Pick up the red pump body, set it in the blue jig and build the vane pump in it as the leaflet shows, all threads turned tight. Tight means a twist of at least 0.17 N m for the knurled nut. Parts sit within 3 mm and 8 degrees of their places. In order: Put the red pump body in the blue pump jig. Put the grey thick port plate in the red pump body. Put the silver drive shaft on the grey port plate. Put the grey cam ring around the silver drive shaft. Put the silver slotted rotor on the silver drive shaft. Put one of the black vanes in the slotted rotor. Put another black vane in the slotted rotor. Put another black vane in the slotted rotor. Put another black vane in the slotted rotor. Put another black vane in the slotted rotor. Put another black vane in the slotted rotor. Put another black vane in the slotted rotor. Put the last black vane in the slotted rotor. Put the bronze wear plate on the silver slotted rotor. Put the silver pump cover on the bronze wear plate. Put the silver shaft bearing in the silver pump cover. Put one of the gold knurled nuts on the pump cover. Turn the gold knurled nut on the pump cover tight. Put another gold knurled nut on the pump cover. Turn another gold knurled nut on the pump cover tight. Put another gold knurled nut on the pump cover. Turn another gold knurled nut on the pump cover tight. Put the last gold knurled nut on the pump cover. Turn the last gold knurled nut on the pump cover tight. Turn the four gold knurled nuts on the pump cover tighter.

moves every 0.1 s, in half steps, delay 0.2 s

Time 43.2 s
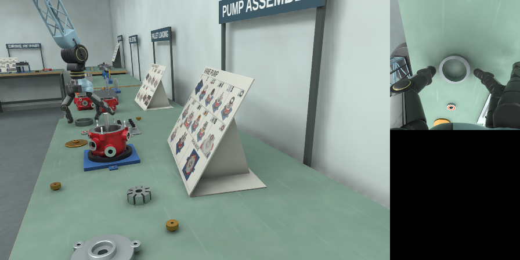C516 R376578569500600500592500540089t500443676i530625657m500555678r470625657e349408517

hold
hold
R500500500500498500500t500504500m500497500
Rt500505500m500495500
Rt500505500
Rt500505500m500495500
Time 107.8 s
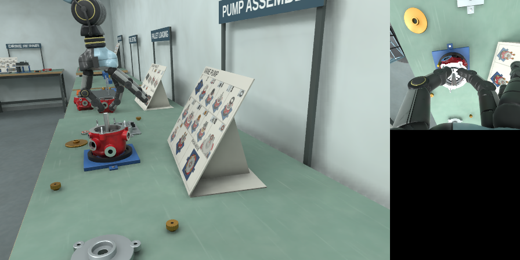C516 R433546481505600502599495514012t500481676i530623658m500516678r470622659e352390471

R482524615504572504500
R482528618503574503500r500503497
R482534618503574503500r500504496
R481540619503576503500
R480552622503580503500
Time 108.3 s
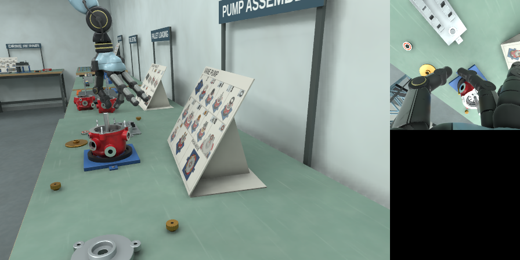C516 R429550510503600501590498456011t500481676i530624658m500516678r470622660e352395490

R481562619501578501500e492558614
R484576600501564501500r500503497e501564603
R490582573501544501500
R495570537501522501500r500504496
R499548511
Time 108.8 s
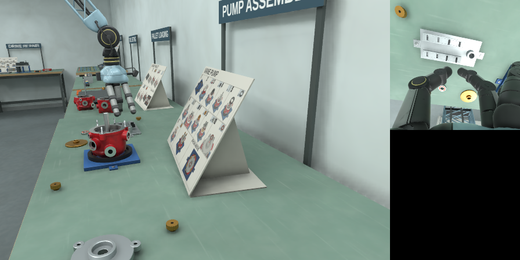C516 R424564540500600499544499410011t500481676i530623658m500516678r470622660e351408516

R499528499r500503497
R500516497501500499500
R500508500
hold
Rr500503497
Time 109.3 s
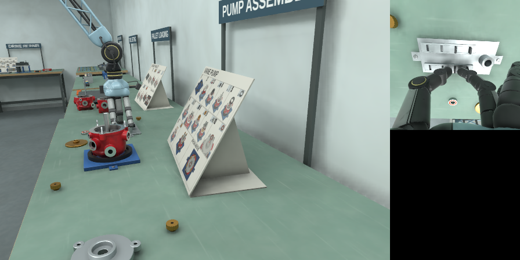C516 R423576544500600499534500406011t500481676i530623658m500516678r470621661e356416524

hold
hold
R500500500500498500500t500504500m500496500r500505495
Rt500505500m500495500
Rt500505500m500495500
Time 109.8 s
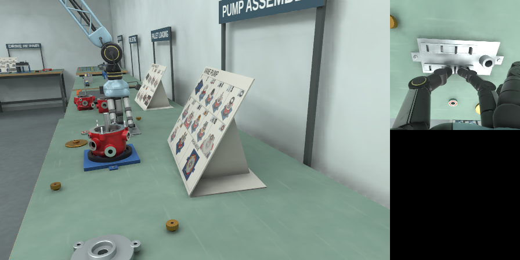C516 R423577544500600500534500406011t500482676i530623658m500516678r470619662e356416524

R500500497500502500500t500505500m500495500
Rt500505500m500495500
R500500500t500502499m500497499
Ri500499500r500504497
R500500500i500499501r500503498
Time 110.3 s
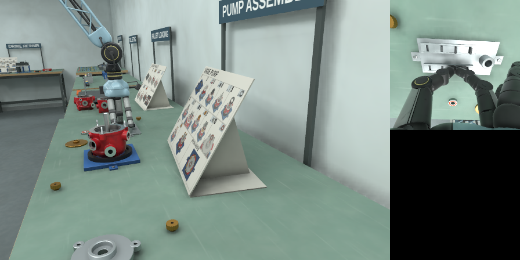C516 R423576544500600500534500406001t500487676i530623658m500511679r470619662e356416523

R500496500i500499501r500502498
R500490500i500501499
R500486500
R500486500
R498492504i500499501r500503497
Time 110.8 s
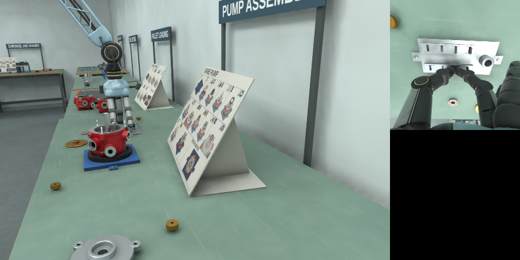C516 R424576544500600500534500406001t500486676i530621660m500511678r470619662e355415523

R497498508i500497502r500503497
R497506505
R499510501i500499500
R501510499i500499500
R500502500
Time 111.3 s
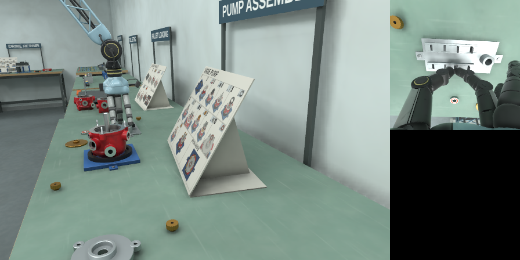C516 R423574546500600500534500406001t500486676i530618662m500511678r470616665e354415523

R500490500
R499480499
R499482499
hold
hold
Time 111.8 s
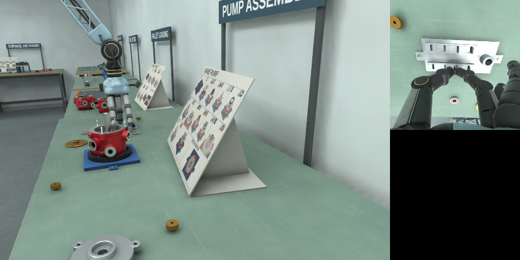C516 R423573545500600500534500406001t500486676i530617662m500511678r470615665e354414523

hold
R502478493500498500500t500502499i500499501m500496498r500505496
R505452482500494500500i500498502r500503497
R511426452500486497500t500503499m500495498r500502498
R516418419499474499500i500496503r500501499
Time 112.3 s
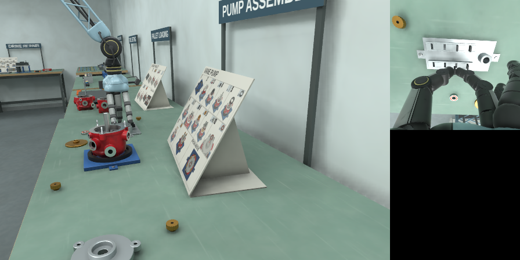C516 R423570545500600500535500406000t500487676i530617663m500510678r470616665e353413522

R523420391497466497500i500495504
R528430373497462497500
R530442366495460497500
R529450361495458497500
R529458359495458497500
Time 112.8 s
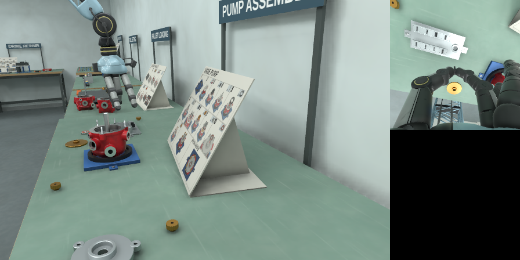C516 R428551521503600500558498419000t500487676i530612667m500510678r470613667e349400503

R529464359495460497500
R532472359493462498500
R530482363493464498500
R525496384496474498500
R518512412497486500500
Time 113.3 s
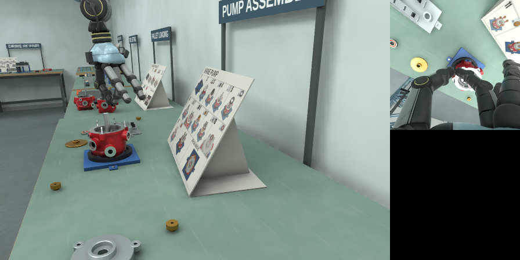C516 R435542485506600498583494445000t500487676i530611668m500510678r470613667e349392482

R510534454
R505548485
R501542499
R499526501
R499510501
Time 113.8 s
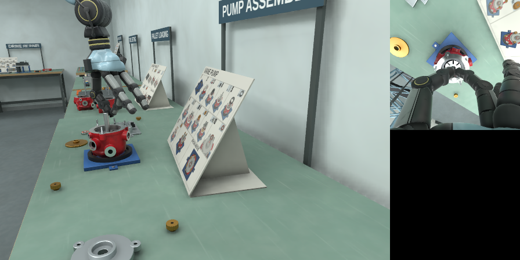C516 R439548470506600497588493453000t500487676i530611668m500510678r470613667e355393476

hold
hold
hold
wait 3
R500510500499500499500
R499520499
